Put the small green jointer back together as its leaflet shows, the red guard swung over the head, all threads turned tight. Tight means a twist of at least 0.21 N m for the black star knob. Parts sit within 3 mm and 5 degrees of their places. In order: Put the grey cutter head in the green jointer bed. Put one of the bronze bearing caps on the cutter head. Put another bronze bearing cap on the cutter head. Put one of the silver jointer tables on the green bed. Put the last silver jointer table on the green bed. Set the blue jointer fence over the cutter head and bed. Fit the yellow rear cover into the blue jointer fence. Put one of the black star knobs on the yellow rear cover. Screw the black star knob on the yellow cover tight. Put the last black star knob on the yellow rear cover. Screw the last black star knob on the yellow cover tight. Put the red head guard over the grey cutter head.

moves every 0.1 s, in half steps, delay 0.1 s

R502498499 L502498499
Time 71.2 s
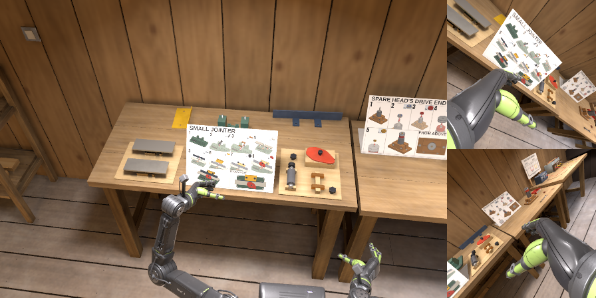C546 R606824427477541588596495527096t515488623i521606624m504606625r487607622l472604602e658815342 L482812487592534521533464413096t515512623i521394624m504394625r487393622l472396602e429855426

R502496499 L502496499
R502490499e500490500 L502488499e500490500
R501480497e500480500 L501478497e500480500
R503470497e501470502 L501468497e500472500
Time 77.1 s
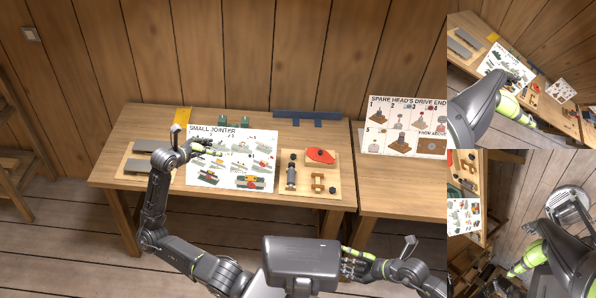C546 R583787405414500551507599512096t515488623i521606624m504606625r487607622l472604602e663767312 L482752487592534520533464413096t515512623i521394624m504394625r487393622l472396602e429795426

R531440514492530571500e495520457
R552442519494536570500e492518454
R573450525494542570500e491520452
R591460527491546569500e490522455
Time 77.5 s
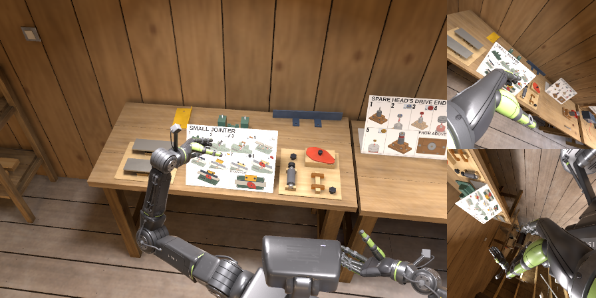C546 R591774409435467568463592510096t515488623i521606624m504606625r487607622l472604602e662770304 L482752487592534520533464413096t515512623i521394624m504394625r487393622l472396602e429795426

R609474524489550568500e487520454
R624492519486554567500e485520454
R633512509483558564500
R639536496478560561500
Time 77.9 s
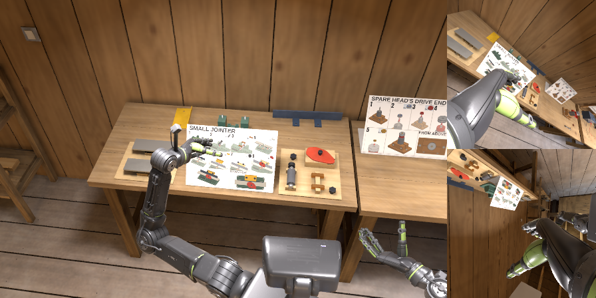C546 R616768415488452587428564525096t515488623i521606624m504606625r487607622l472604602e659775294 L482752487592534520533464413096t515512623i521394624m504394625r487393622l472396602e429795426

R639556483473558561500
R631576469471558560500
R619594452466556559500
R599610438462552559500
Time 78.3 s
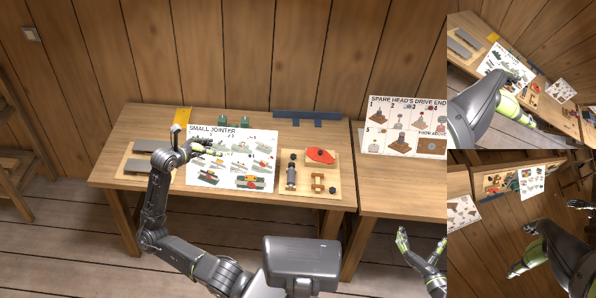C546 R649781412547478586422535551096t515488623i521606624m504606625r487607622l472604602e655779284 L482752487592534520533464413096t515512623i521394624m504394625r487393622l472396602e429796426

R578618427462548559500e475520460 Le499500498
R557624417459544557500e474524463
R538624412458538554500e475518467
R526622408453528547500e478512474
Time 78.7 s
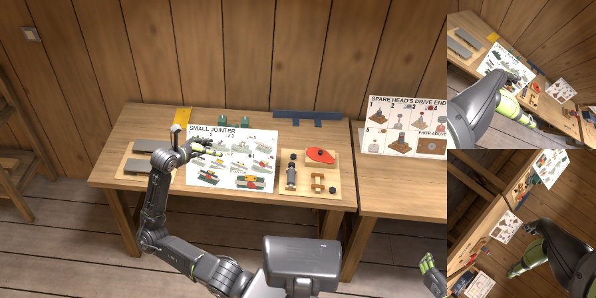C546 R668810396574528561433521571096t515488623i521606624m504606625r487607622l472604602e649783275 L482752487592534520533464413096t515512623i521394624m504394625r487393622l472396602e429795425

R516614405453520541500
R504602405456512537500
R489592406459506538500
R476576411463502539500e485500482
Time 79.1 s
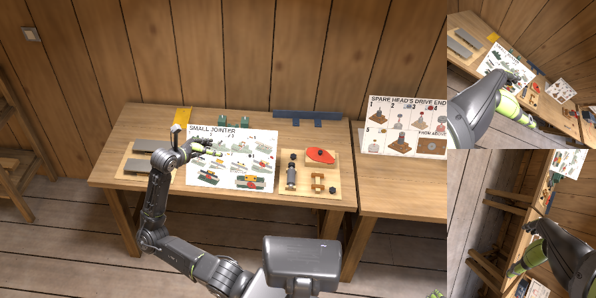C546 R672837373566568532437525574096t515488623i521606624m504606625r487607622l472604602e644784269 L482752487592534521533464413096t515512623i521394624m504394625r487393622l472396602e429795425

R465562417470500541500e483504483
R459548421475498541500
R455536429481494541500
R454526438485494542500
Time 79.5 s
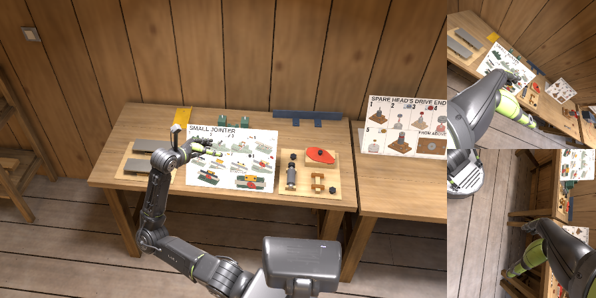C546 R662854352538592512428520567096t515488623i521606624m504606625r487607622l472604602e639784264 L482752487592534521533464413096t515512623i521394624m504394625r487393622l472396602e429795425

R455514446491494539500
R458506454496494536500
R460500459500494534500
R464494466503496531500e491492493
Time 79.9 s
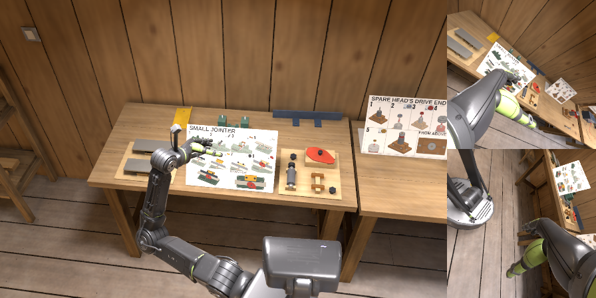C546 R652857341512599509422504563096t515488623i521606624m504606625r487607622l472604602e636784261 L482752487592534521533464413096t515512623i521394624m504394625r487393622l472396602e429795425

R468490471504496528500e490490491
R472488476505496526500e490494491
R476486481506498523500e491498493
R479486484508500521500e494494496
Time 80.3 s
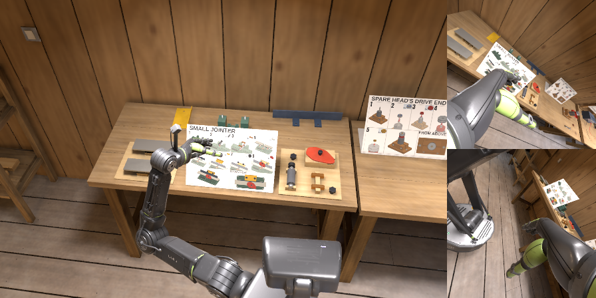C546 R644855334490599512421485560096t515488623i521606624m504606625r487607622l472604602e634783259 L482752487592534521533464413096t515512623i521394624m504394625r487393622l472396602e429795425

R484486487508500516500
R488488491507500512500
R492488495506500511500
R494490496505500509500
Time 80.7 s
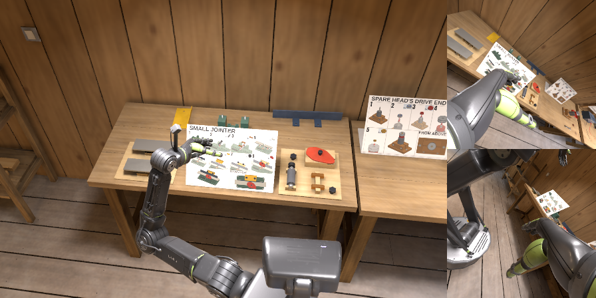C546 R639852332478596518424471559096t515488623i521606624m504606625r487607622l472604602e632782258 L482752487592534521533464413096t515512623i521394624m504394625r487393622l472396602e429795425

R496494495e500494500
R497498499501500504500
R500498500
hold
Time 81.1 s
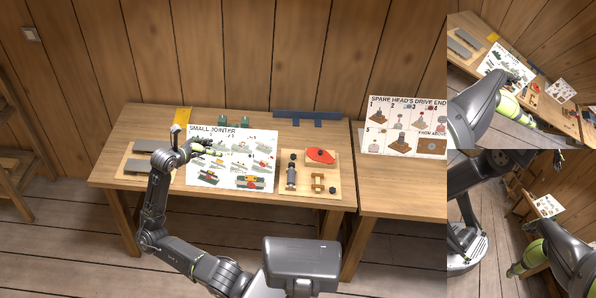C546 R638851331473594521426466558096t515488623i521606624m504606625r487607622l472604602e632782257 L482752487592534521533464413096t515512623i521394624m504394625r487393622l472396602e429795425

hold
R500500500
hold
L504502501501502502500
L509506501502506506500
L513512500502510512500
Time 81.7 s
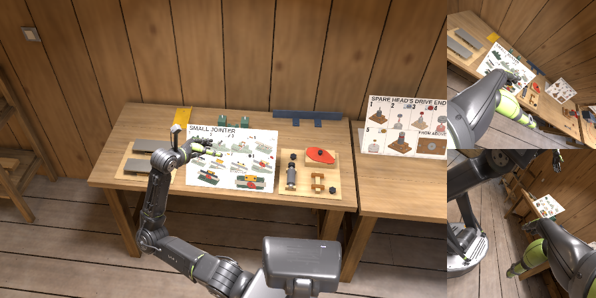C546 R638851331473594521426466558096t515488623i521606624m504606625r487607622l472604602e632782257 L482753487592535520533465412096t515512623i521394624m504394625r487393622l472396602e429795425

L517518500504512516500e507504508
L523524498504516518500
L526528497506520521500
L528534496507526525500e504502505
